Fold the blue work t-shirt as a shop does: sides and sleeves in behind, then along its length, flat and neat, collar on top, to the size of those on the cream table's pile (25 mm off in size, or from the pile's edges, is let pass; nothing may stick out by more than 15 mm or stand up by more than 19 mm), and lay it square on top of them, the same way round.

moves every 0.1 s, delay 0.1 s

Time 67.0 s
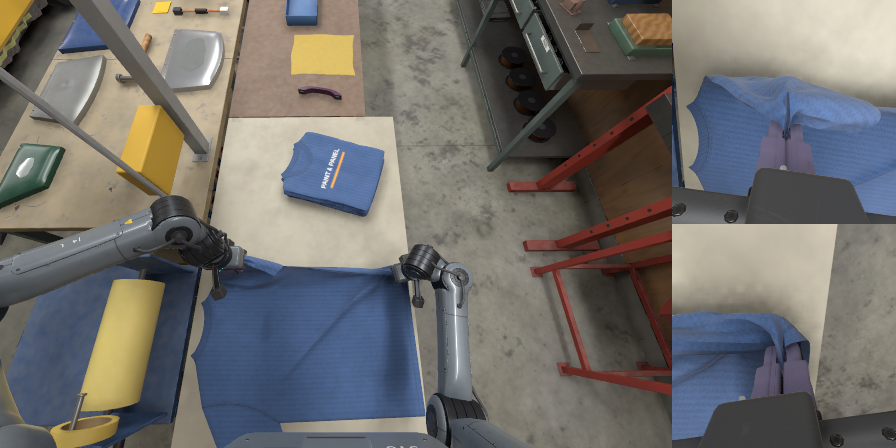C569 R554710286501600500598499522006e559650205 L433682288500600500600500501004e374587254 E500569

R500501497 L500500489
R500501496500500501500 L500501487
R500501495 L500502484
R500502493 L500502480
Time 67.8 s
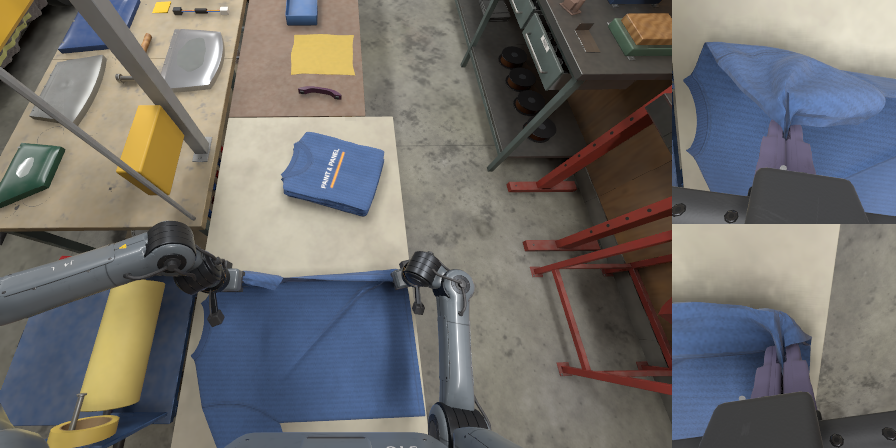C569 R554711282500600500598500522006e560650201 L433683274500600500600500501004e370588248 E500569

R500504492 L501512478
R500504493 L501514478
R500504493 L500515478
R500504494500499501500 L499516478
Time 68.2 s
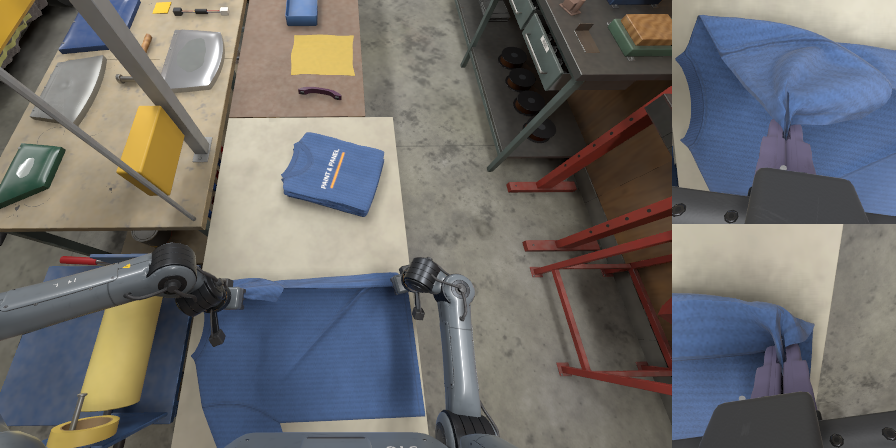C569 R554713278500600500597500523006e563650198 L434689264500600500600500501004e369590245 E500569

R500504494 L500516478
R499504494500499500500 L500517479
R499504494 L500518479
R500505495 L500519479
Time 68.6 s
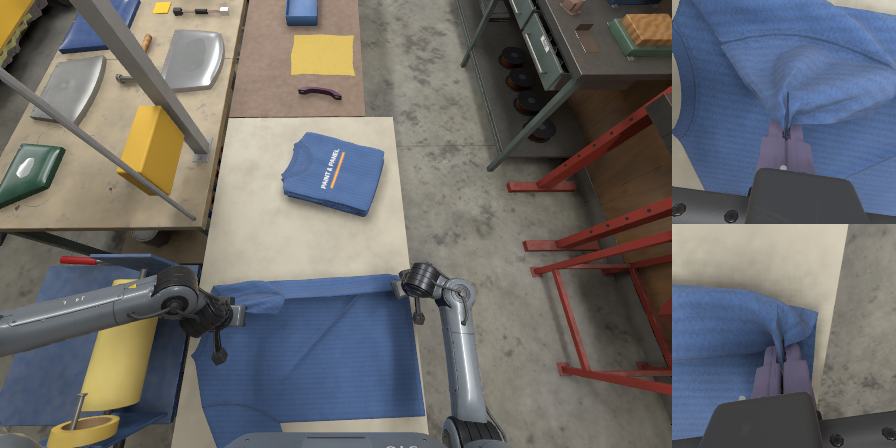C569 R554715276499600500597501524006e566650196 L434696254500600500600500501004e368593241 E500569

R500506495500499500500 L500520479
R500506495 L500521480
R500505495 L500521482
R500505496500499500500 L500520484e502507497
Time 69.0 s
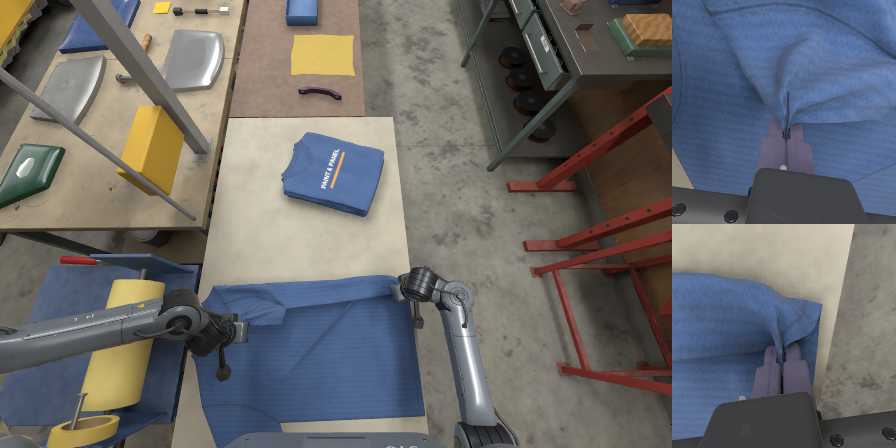C569 R554717273500600500597500525006e571649195 L434705245500600500600500501004e368597237 E500569

R500504497 L500518486
R500504498 L501515490
R500503497 L500512491
R500502498500499500500 L500509494
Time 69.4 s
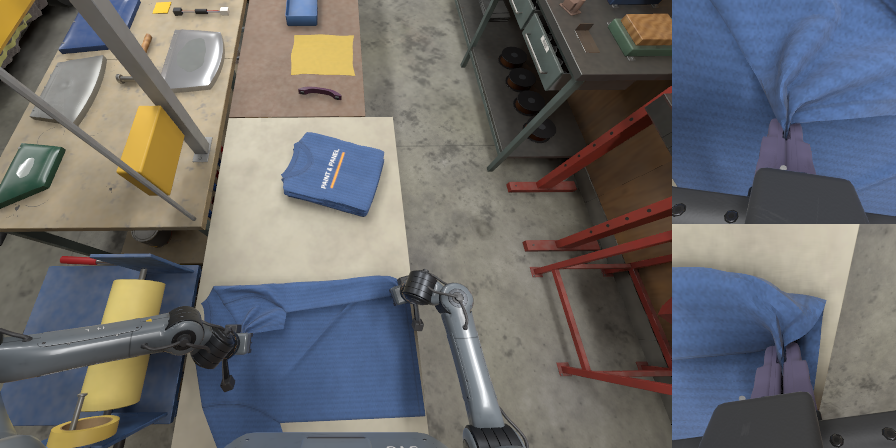C569 R554719272500600500597500526006e575649194 L434714239500600500600500501004e369601235 E500569

R500502499 L499507496
L500504498
hold
hold
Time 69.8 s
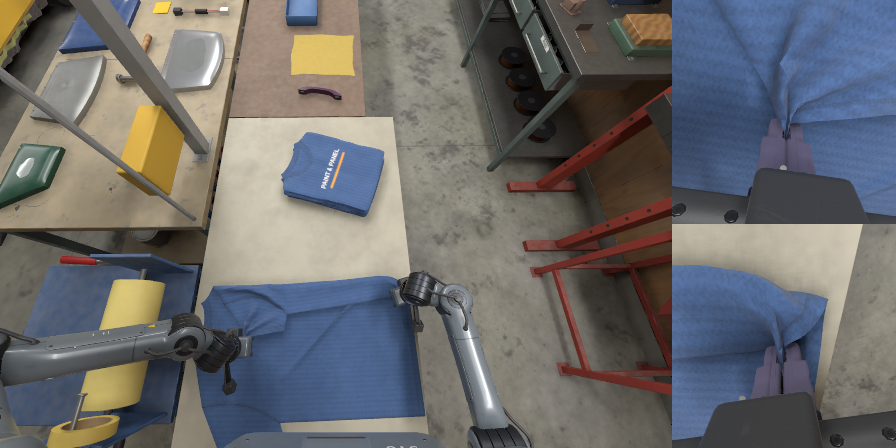C569 R554720271500600500596500527006e577648194 L434717237500600500600500501004e369602234 E500569

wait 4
R500500499 L500501499
R500501498500501500500 L500502499
R501501497 L500504498
R502501496500501500500 L500505498
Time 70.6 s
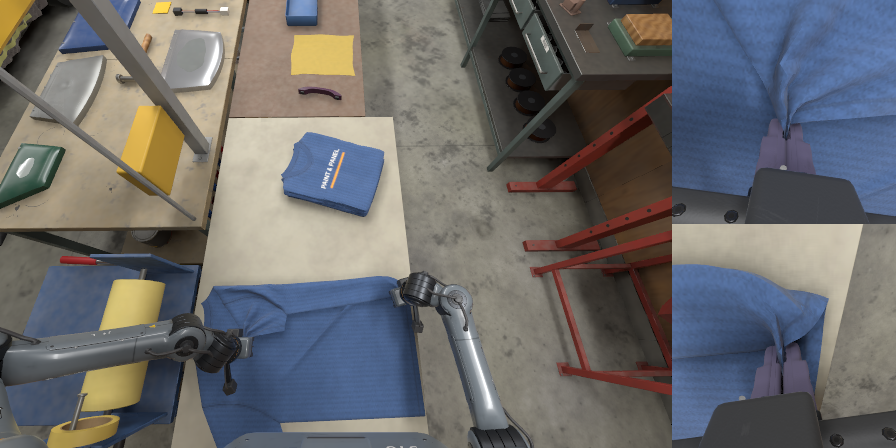C569 R554720271500600500596500526006e577648193 L434717236500600500600500501004e369602234 E500569

R502502496500502500500 L500506497
R501502496500502500500 L500506497
R501501496500502500500 L500505498
R501501496500502500500 L500505498
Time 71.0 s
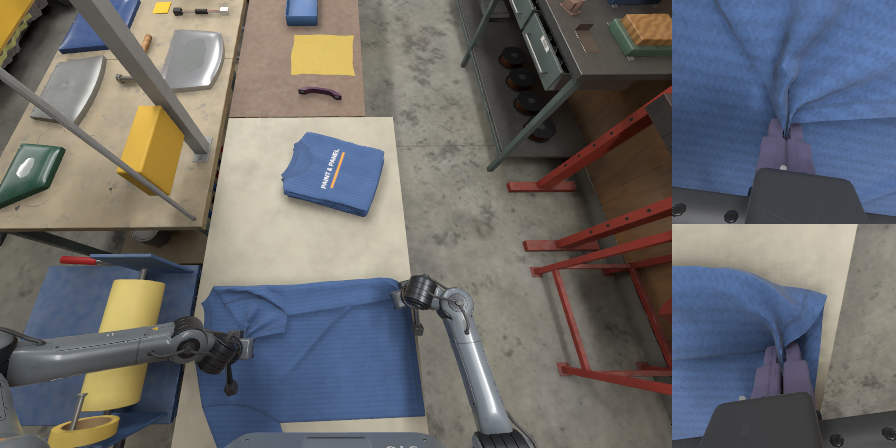C569 R554721269500600500597500524006e579648192 L434720235500600500600500501004e370604234 E500569

R502501497 L500504498
R502501498500501500500 L500503499
R501501499
hold
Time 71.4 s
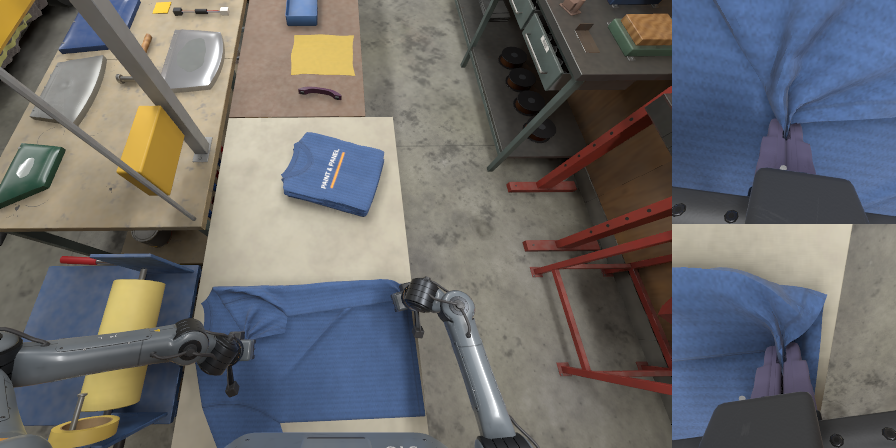C569 R555721268500600500598500522006e579647190 L434721235500600500600500501004e370605234 E500569

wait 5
R500500500500500500514 L500500500500500500516
R500500500500500500534 L500500499500500500535
hold
hold
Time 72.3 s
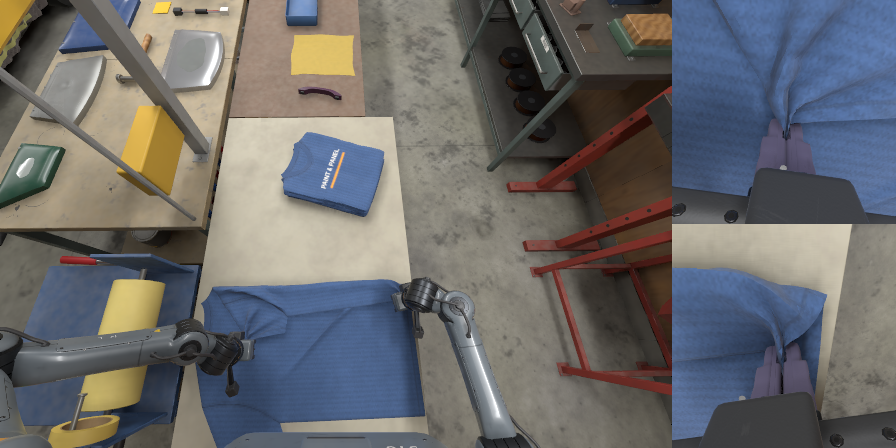C569 R555722268500600500598500522008e580647190 L434721234500600500600500501004e370605234 E500569

hold
hold
hold
R500500500500500500520 L500500500500500500520
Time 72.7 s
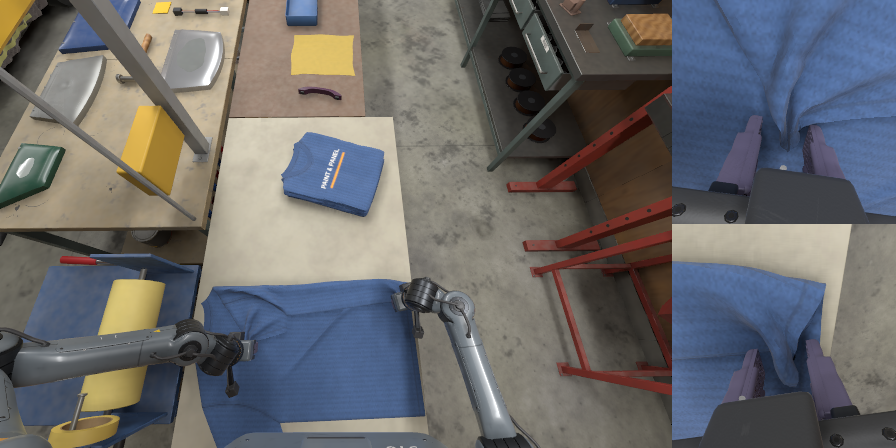C569 R555722268500600500598500522040e580647190 L434721234500600500600500501039e370605234 E500569

hold
hold
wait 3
R500499500 L500499500
R500494499500501500500 L500495500
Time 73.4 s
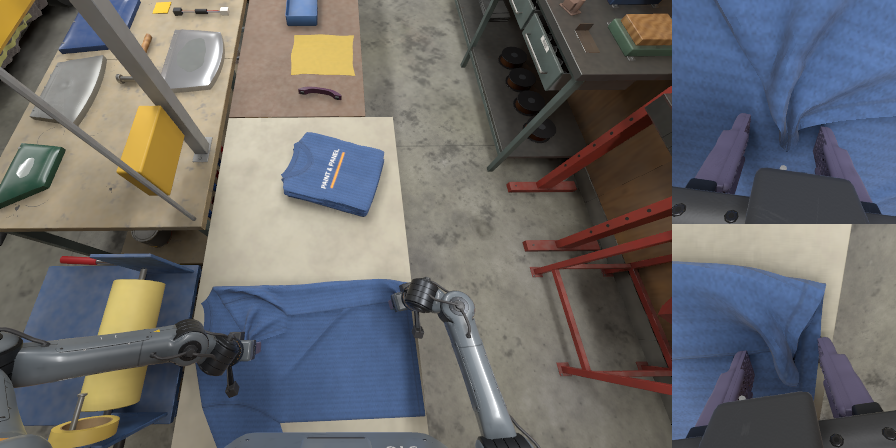C569 R555722268500600500598500522060e580647190 L434721234500600500600500501059e370605234 E500569

R500489499 L500489500
R499484499500502500500 L499483499
R499479499500503500500 L500480499
R499478498500503500500 L500479499
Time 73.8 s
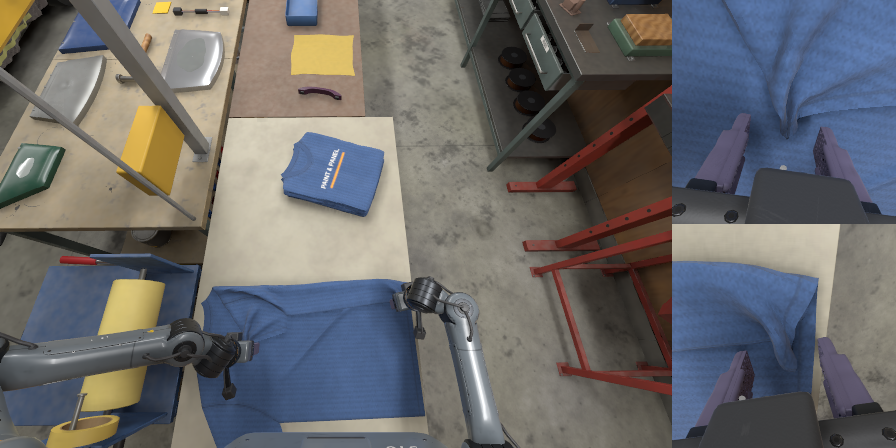C569 R555716267500600500598500519060e572648188 L434716234500600500600500501059e369602233 E500569

R500479498500503499500 L500479498e494489500
R501483499500502499500 L500482499
R500487499500502500500 L500487500
R501493499 L500493499
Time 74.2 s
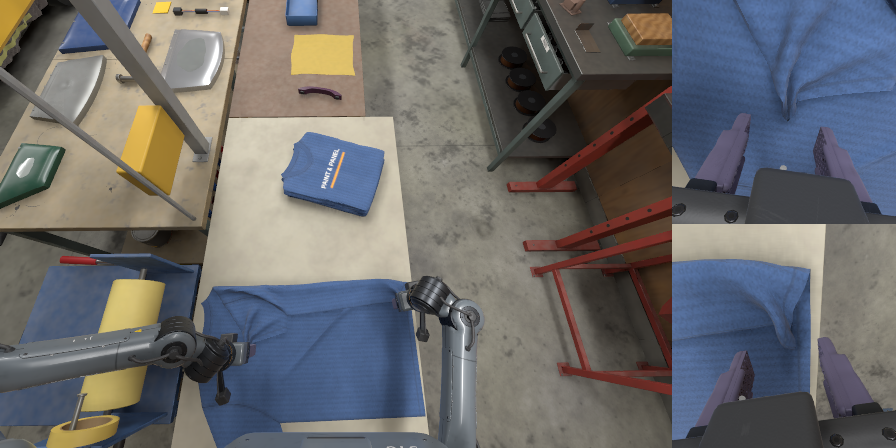C569 R555707267500600501599500516060e555647186 L434707234500600500600500501059e366598232 E500569

hold
hold
hold
R499501502500498500460 L500503502500500500460
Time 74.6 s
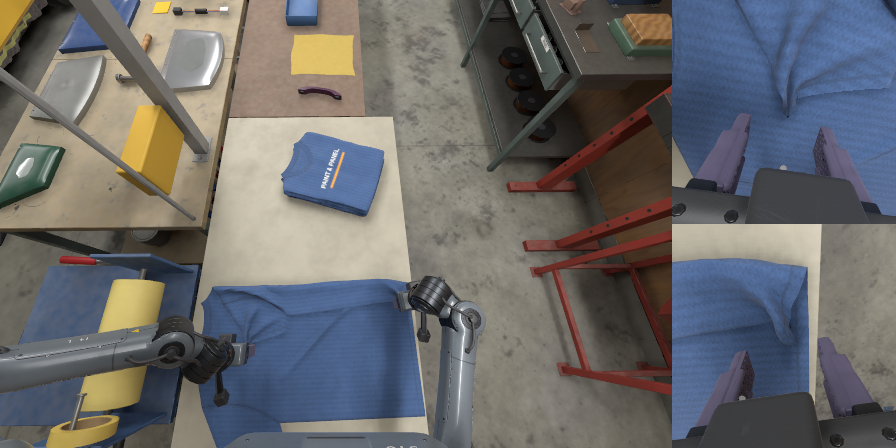C569 R555706266500600501599500515060e551647186 L434706233500600500600500501059e366597232 E500569

R499504503500497500460 L501506504500500500460
R500507505500495500460 L502510506500500500460
R500510506500494499460 L502513507
R500513506499493499469 L502515507500500500465
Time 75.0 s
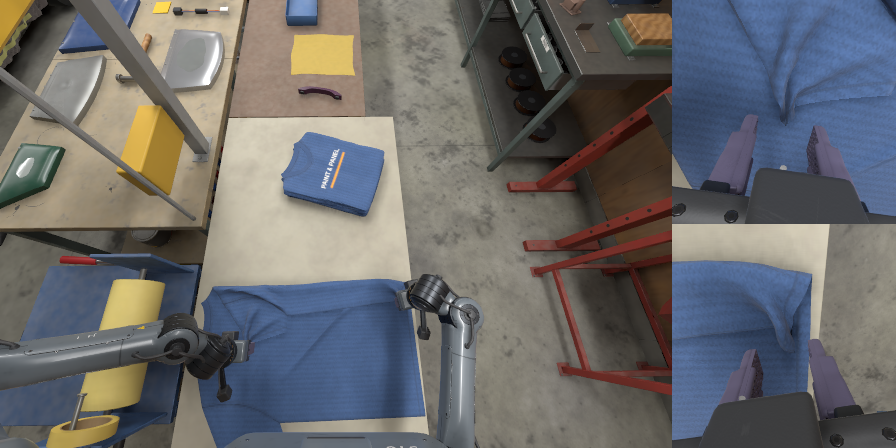C569 R555708268500600500598500521036e554648187 L434709235500600500600500501040e367598233 E500569

R500514505499493500500 L501515506
R499515504500494501500 L501515504
R500516503500495500500 L500516502
R501518502500497500500 L501516501
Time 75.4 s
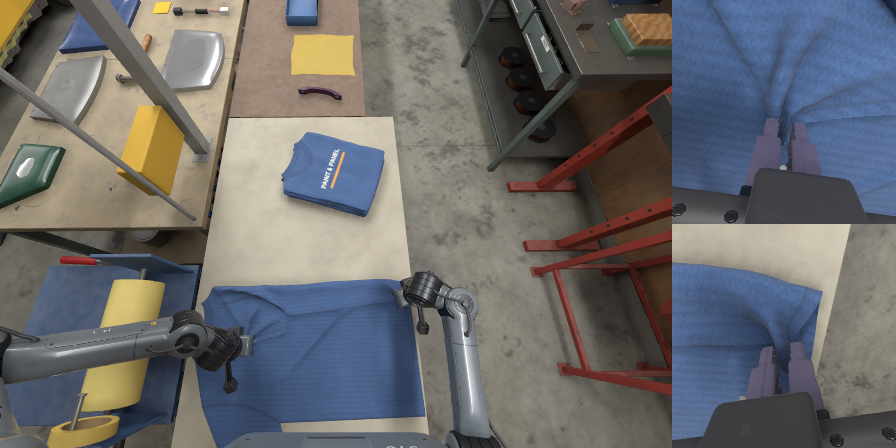C569 R555715270501600499595500530012e565649191 L435716238500600500600500501012e369602235 E500569

R500518502 L500516501
R500515501 L499512501
R500511499 L500508500
L500504500
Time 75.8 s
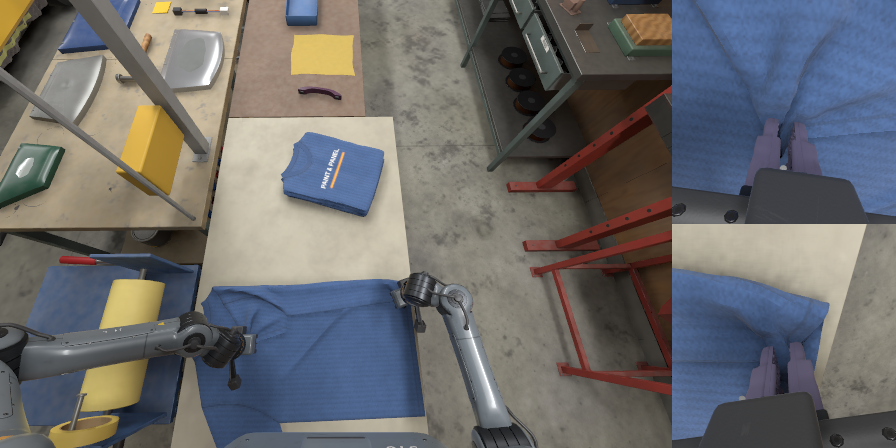C569 R555722271501600499595499532013e579648194 L435722238500600500600500501012e371606236 E500569

R500502500500499500505 L500502500500500500506
R500502499 Le501499504
R502501499500500500511 L500501500500500500511
hold
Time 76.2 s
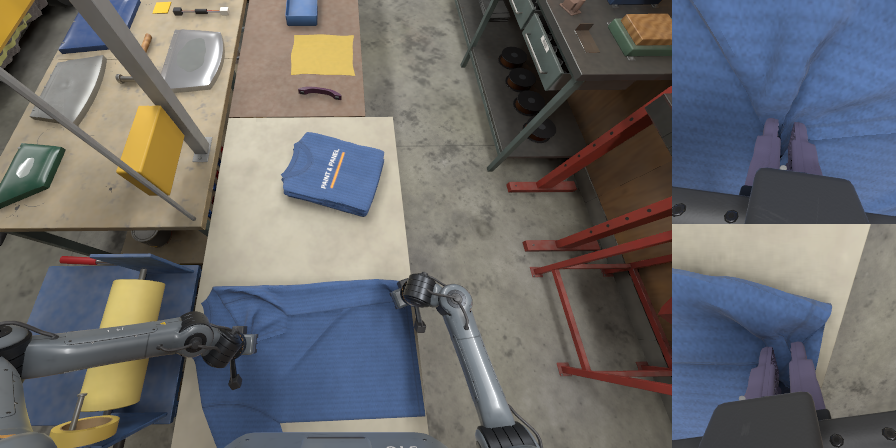C569 R555723271501600500595499532022e581648194 L435723238500600500600500501012e372606236 E500569

R501501499500500500506 L501501500500500500517
R502501499
R502501499500500500506 L500501500500500500506
R502501498
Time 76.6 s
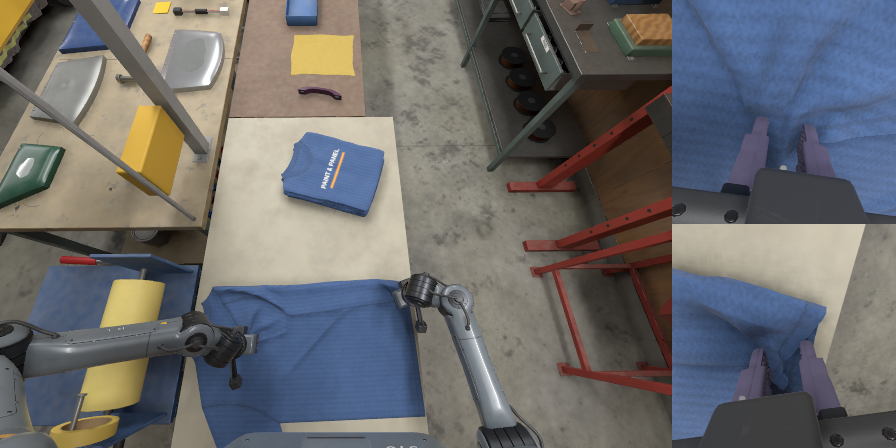C569 R556723271501600500595499532034e581648194 L435723238500600500600500501034e372606237 E500569

R502502498500500500506 L501500500500500500506
hold
R502501498499500500506 L501501500500500500506
hold
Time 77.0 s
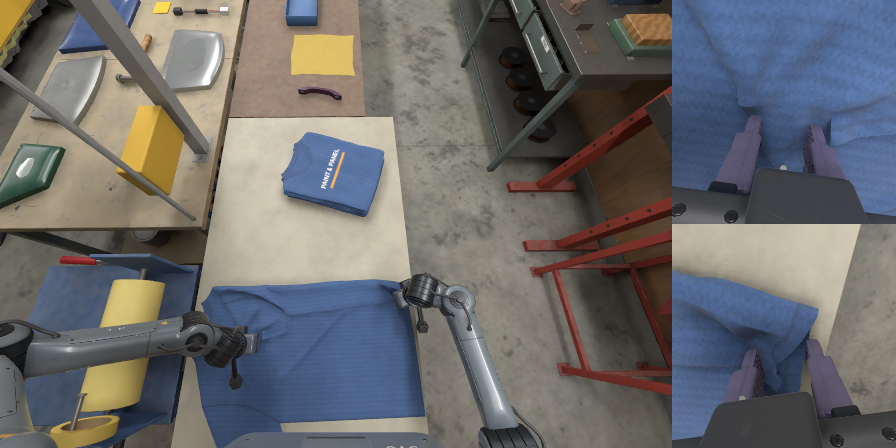C569 R557723271500600500595500532046e582648194 L435723238500600500600500501045e372606237 E500569

R501502498500500500505 L500500499500500500506
R503502498 L501501499
L501501499
hold
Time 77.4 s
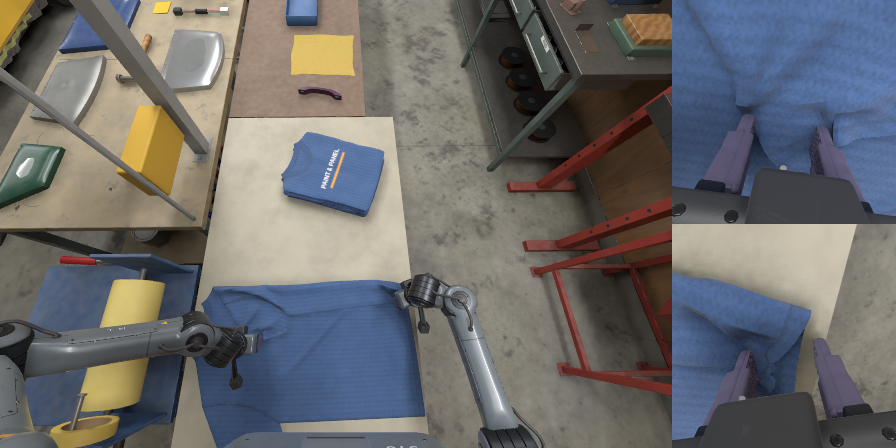C569 R557723270500600500595500532052e582648194 L435723238500600500600500501051e372606237 E500569

R501500498 L501500499
R501495498500501499500 L500495498
R500489498500502499500 L500488498
R498482498500503500500 L499482497
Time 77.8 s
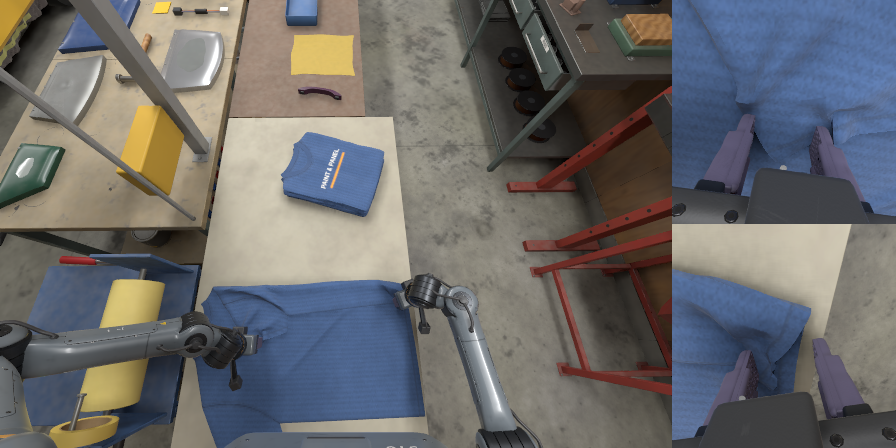C569 R558721270500600500595500531052e580648193 L435721238500600500600500501052e372606237 E500569

R498477498500504500500 L498477497
R498476497500504500500 L498475496
R499477497499504499500e452498492 L499477496
R499480497499504499500e463496494 L500481497
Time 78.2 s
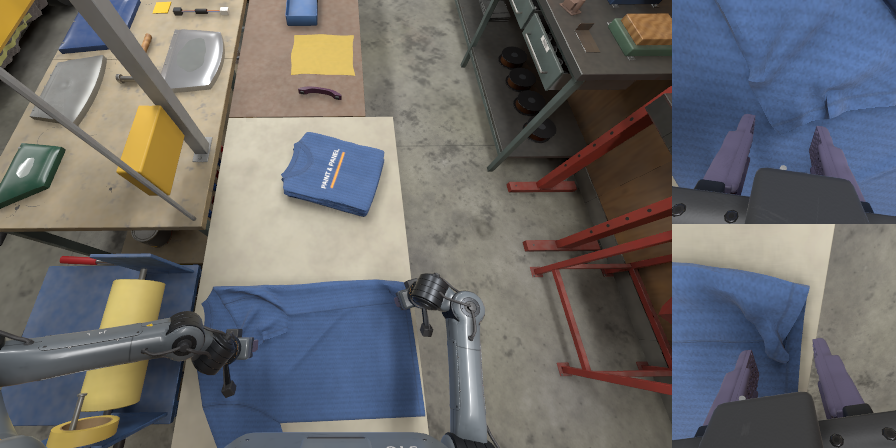C569 R557711269500600500597500526052e563649189 L435711236500600500600500501052e369601234 E500569

R500485498e475496498 L500486498
R501492499500501499500e488498500 L500492499
Re497500500
hold
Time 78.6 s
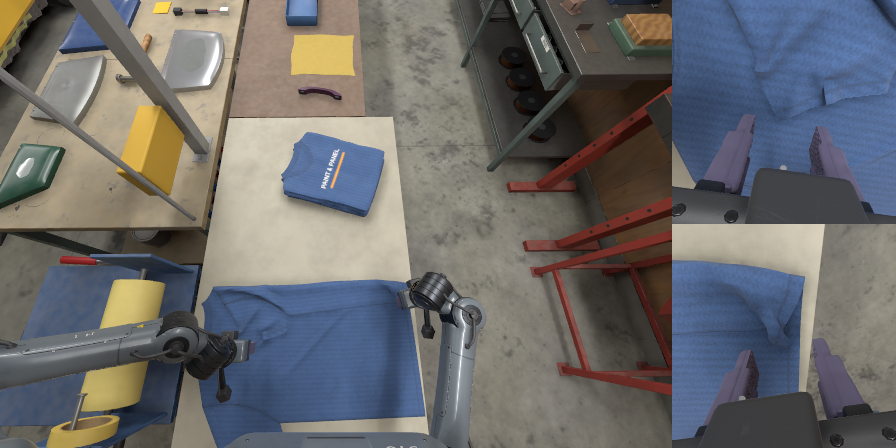C569 R557706268501600500597500522052e550647188 L435706235500600500600500501052e367598233 E500569

hold
hold
R500495500e500495500 L500496500e500494502
R500488500e500487500 L500488500e500486502
R499481501e498481500 L500480500e500481500
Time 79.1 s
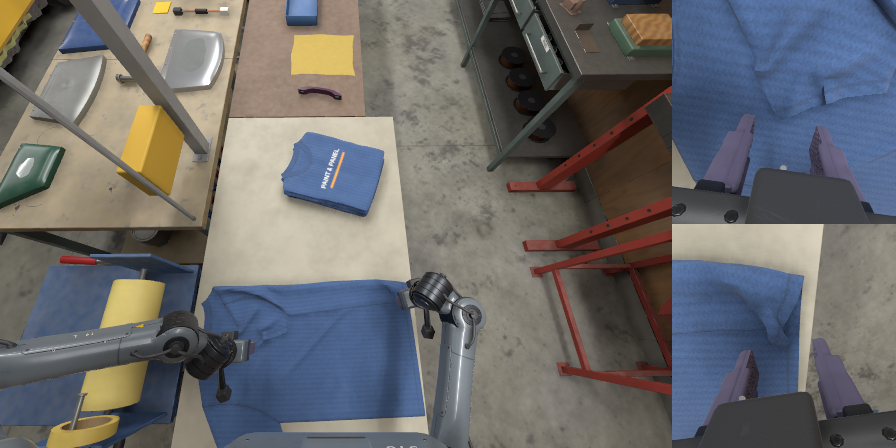C569 R557706268501600500597499522052e550647188 L435706235500600500600500501052e367598234 E500569

R500476500e492479500 L500476500e499478499
R500476500e493479500 L500477500e499478500
R500480500e498480500 L500480501e500480500
R501480500e500480500 L501480500e500480500
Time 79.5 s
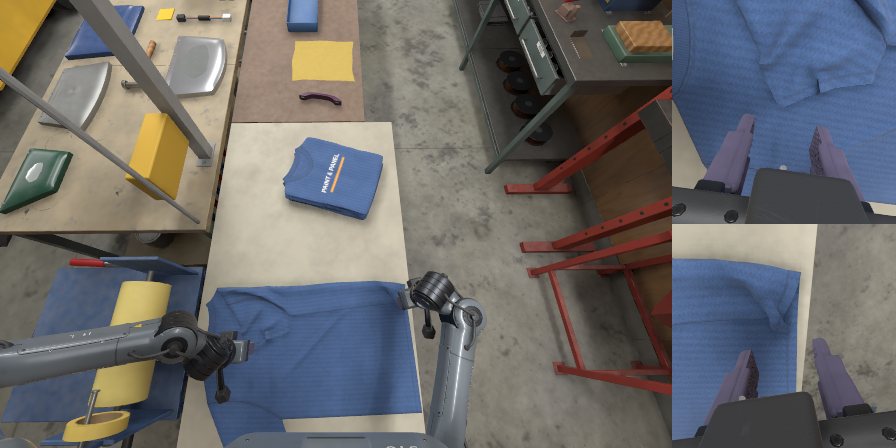C569 R557704268501600500597499522052e548647188 L435704235500600500600500501052e366597234 E500569

R500480500e500480499 L501480500e500480500
R499483500e504481499 L500483500e500481500
R500490500e511485499 L500490500e501485500
Re509493499
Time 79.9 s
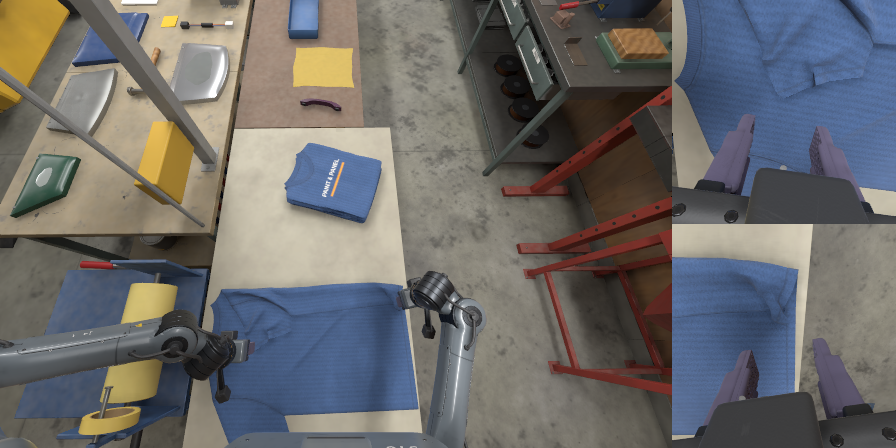C569 R557704268501600500597499522052e548647188 L435705235500600500600500501052e367597234 E500569

hold
hold
hold
hold
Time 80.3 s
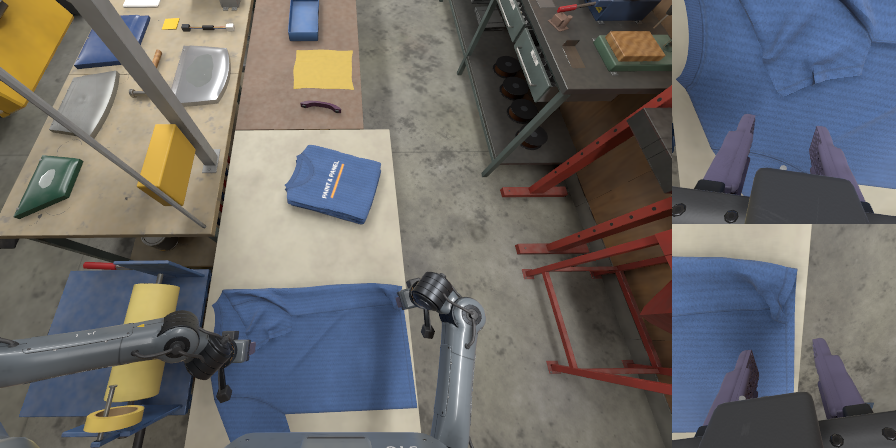C569 R557706268501600500597499522052e551647188 L435706235499600500600501501052e367598234 E500569

L500500500 B496499500
B486498501
B472497501
B458496501
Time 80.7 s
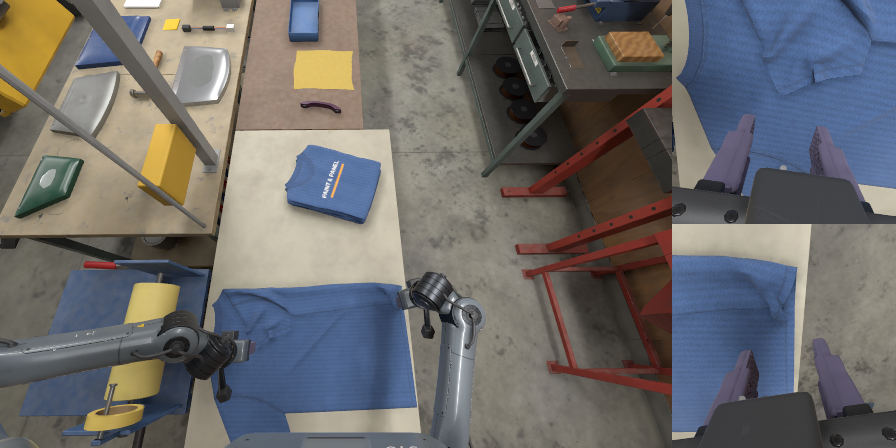C569 R557706269501600500597499522052e550648188 L435706236500600500600500501052e367598234 E500569

B449494502
B444493502
B443493502
B446494502
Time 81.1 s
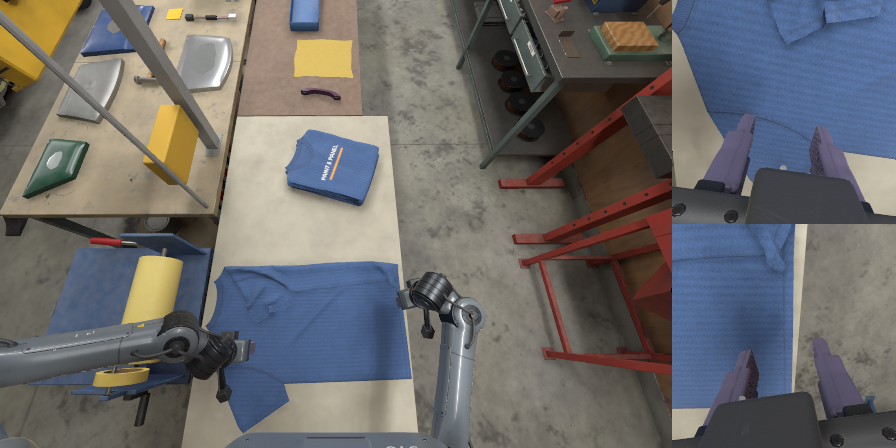C569 R557706268501600500597499522052e550647188 L435706235500600500600500501052e367598234 E500569

B455495502
B466496501
B480498501
hold
